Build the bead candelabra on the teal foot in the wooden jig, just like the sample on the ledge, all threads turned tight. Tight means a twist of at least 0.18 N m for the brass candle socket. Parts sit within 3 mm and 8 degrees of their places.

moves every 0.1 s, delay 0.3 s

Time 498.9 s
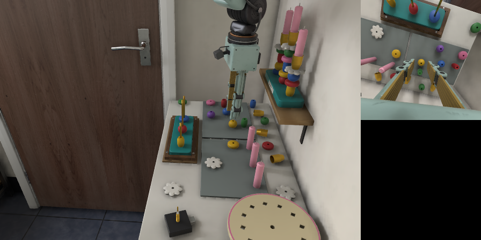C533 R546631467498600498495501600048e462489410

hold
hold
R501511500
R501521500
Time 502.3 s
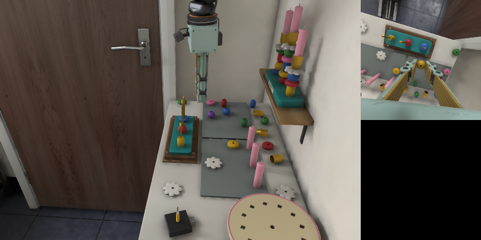C533 R512610469502600501495499600030e436451409

R493508501
R498509501
R500504500
hold
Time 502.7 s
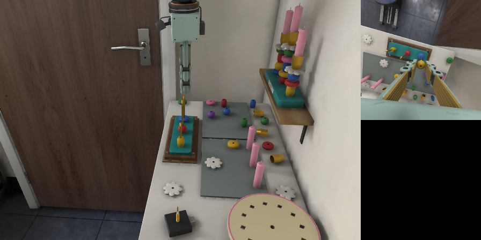C533 R502606470501600500495500600030e432447410

hold
R500505500
R500511500
R500521500
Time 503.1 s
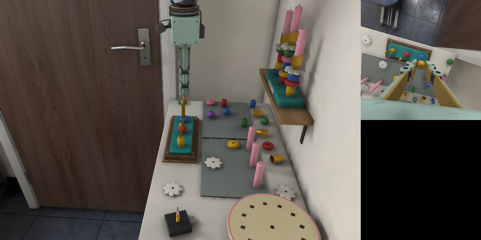C533 R502608470500600500495500600030e433448410

R500530500
R500540500
R500543500
R500535500
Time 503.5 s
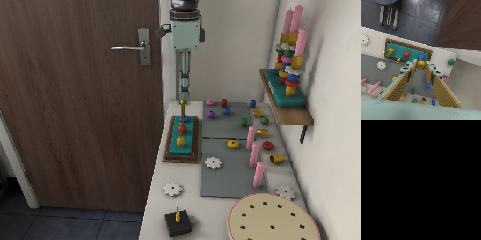C533 R502614469500600500495500600030e436453412

R500523500
R500510500
hold
hold
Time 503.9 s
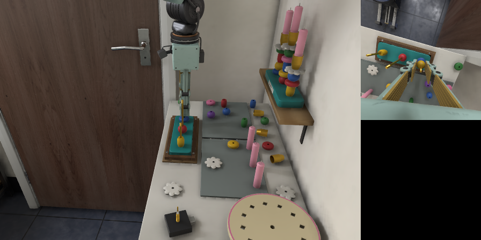C533 R502630470499600499495501600030e440462416

hold
R500500500500500500511
hold
hold
hold
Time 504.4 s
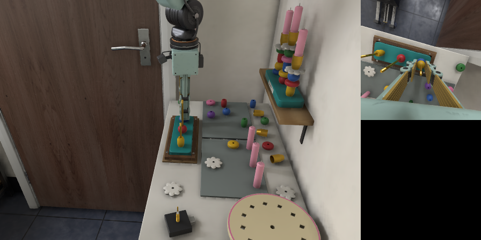C533 R502632470500600500495500600030e440462416

hold
hold
R510490501
R522479500
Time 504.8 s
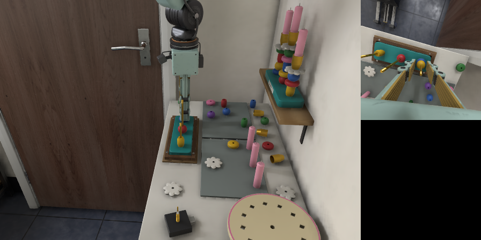C533 R502632470500600500495500600041e440462416

R531475495
R535480490500501500514
R536492481500502500500
R535502472500504500500
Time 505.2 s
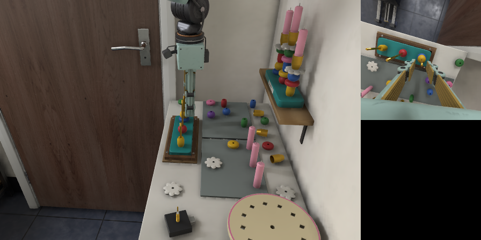C533 R510625469500600500495500600041e442461413

R534511464501505499500
R534514461501505499500
R534515461500504499500
R533516462499504499500
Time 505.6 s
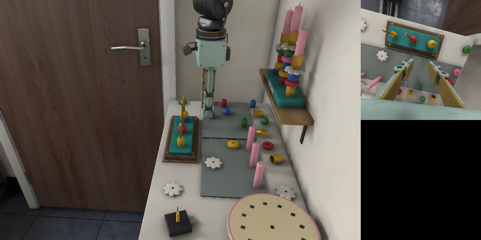C533 R527625456499600500501500600055e450465406

R528516467499504499500
R522515473500503499500
R513513484500502499500
R506510493
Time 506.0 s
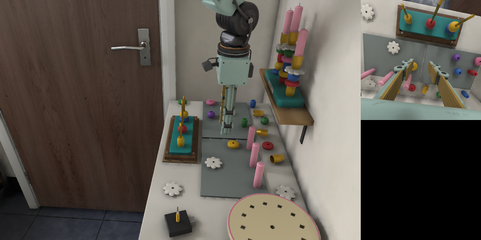C533 R540632441499600500507500600055e460471397

R501505499
R500501500
hold
hold
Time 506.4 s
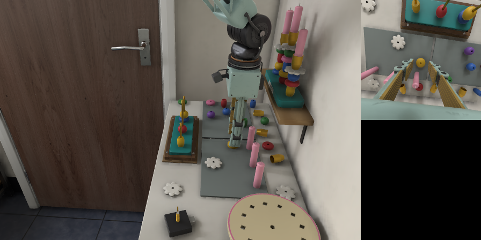C533 R543635438499600501508499600055e463475395

R500508500
R500516500
R500516500
R500509500
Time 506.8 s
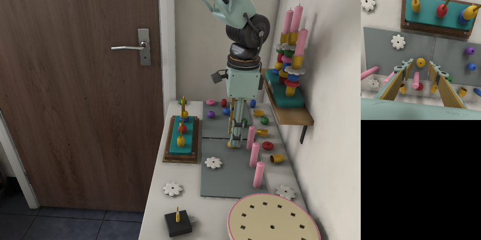C533 R542637438500600500508500600055e464475395

R500503500500500499500
R500502500
hold
R500500500500500500477
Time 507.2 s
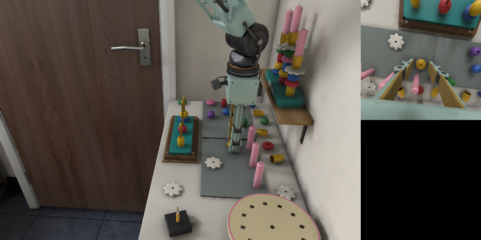C533 R543641438500600500508500600055e465478396

R500500500
hold
hold
hold
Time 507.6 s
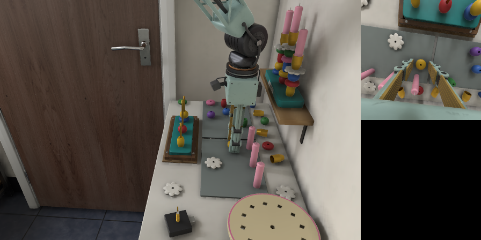C533 R542641438500600500508500600047e465478396

hold
R500500500500500500493
R500500500500500500504
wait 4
R495486501
R488472504
R477463507
R469465510
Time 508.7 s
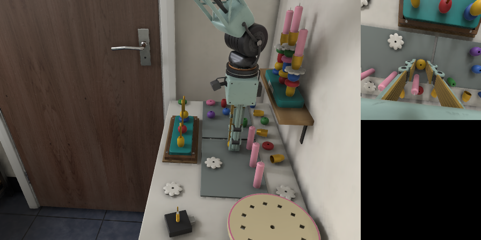C533 R542641438500600500508500600037e464476396

R463465512
R461462512
R460462512
R459462513
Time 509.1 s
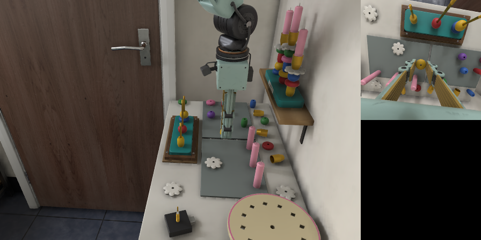C533 R532626441502600501508499600037e453460396

R460463513
R461465513
R466472511
R473483508
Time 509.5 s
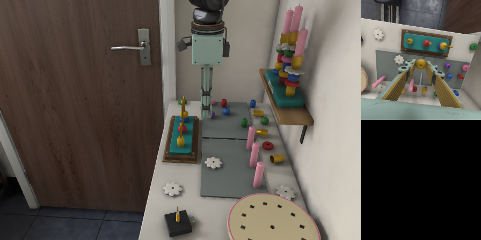C533 R515610446502600501508499600037e438444397

R484498505
R493507503
R499509501
R500503500
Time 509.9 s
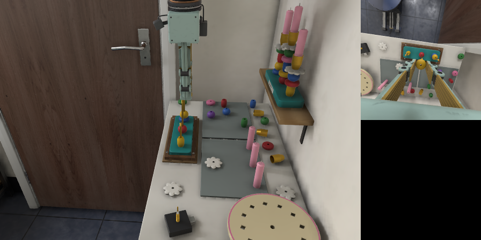C533 R501600450501600500508500600037e430436398

hold
hold
hold
hold
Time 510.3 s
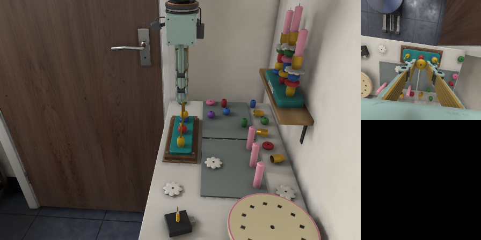C533 R500602451500600500508500600037e431437398

R500505500
R500512500
R501525501
R500536500
R500545500
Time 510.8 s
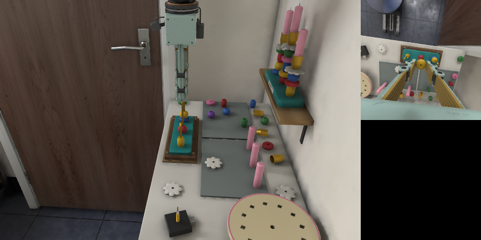C533 R500604451500600500508500600037e432439399

R500547500
R500539500
R500526500
R499511500
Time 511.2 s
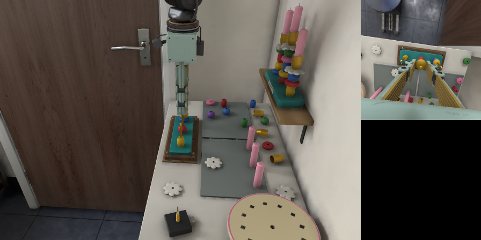C533 R500622451499600500508501600037e438449404

R500503500
hold
hold
R500500500500500500511
